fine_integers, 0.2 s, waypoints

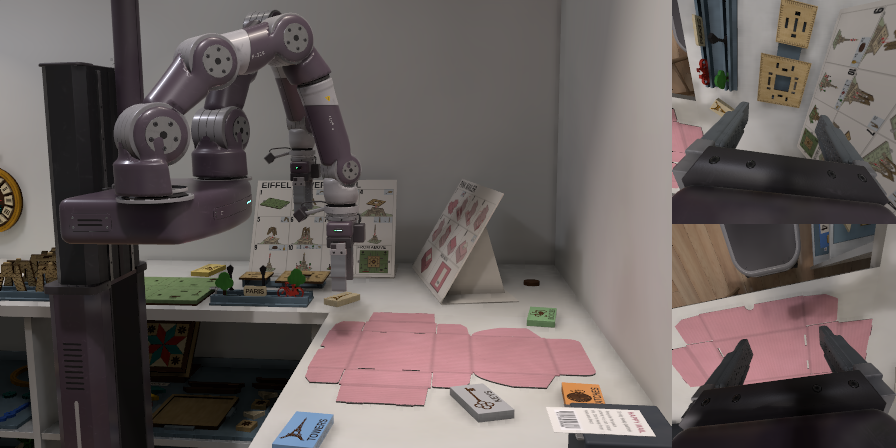R 343 68 884, 0 0 -100, 0 100 0, 94. L 174 529 975, 0 0 -100, 0 100 0, 94. Base. Camera 551 -1348 1208, -15 98 -15, 99 15 -2
34335,6789,88422,2,-31402,28,9400,17354,52878,97524,1,-31401,25,9400,0,0,0

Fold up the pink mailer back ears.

36258,4458,88177,2,-31448,-132,5400,20923,49553,96322,1,-31436,171,5400,1,-23,0
